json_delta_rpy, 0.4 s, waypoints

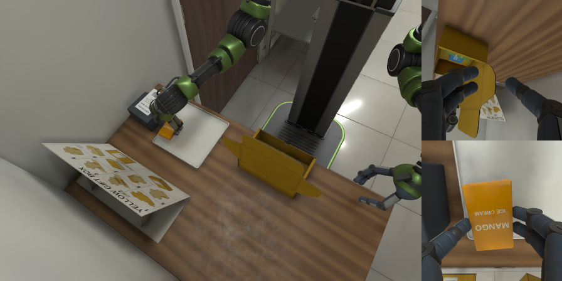R 611 -402 70, 0 -1 -100, -7 100 -1, 51, tips 0 -34 145, 12 33 147, -12 33 147. L 536 272 199, 30 -58 -75, 89 46 0, 35, tips 0 27 145, 12 -25 146, -12 -26 147. Base. Camera 930 103 979, -34 -32 -88, -55 83 -9

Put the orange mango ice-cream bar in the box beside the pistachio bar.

{"right": {"position": {"x": -53.3, "y": 107.7, "z": 53.4}, "rotation": {"roll": 1.0, "pitch": -2.7, "yaw": 0.4}, "grip": 0.29, "thumb": {"thumb_x": 0.0, "thumb_y": 8.0, "thumb_z": -1.3}, "index": {"index_x": 0.0, "index_y": -6.4, "index_z": -0.9}, "middle": {"middle_x": 0.0, "middle_y": -7.3, "middle_z": -1.0}}, "left": {"position": {"x": -0.4, "y": 0.4, "z": 0.1}, "thumb": {"thumb_x": 0.0, "thumb_y": 0.1, "thumb_z": 0.0}, "index": {"index_x": 0.0, "index_y": 0.2, "index_z": -0.6}, "middle": {"middle_x": 0.0, "middle_y": -0.8, "middle_z": 0.0}}, "base": {"forward": 0.0, "left": 0.1, "turn_left": 0.0}}
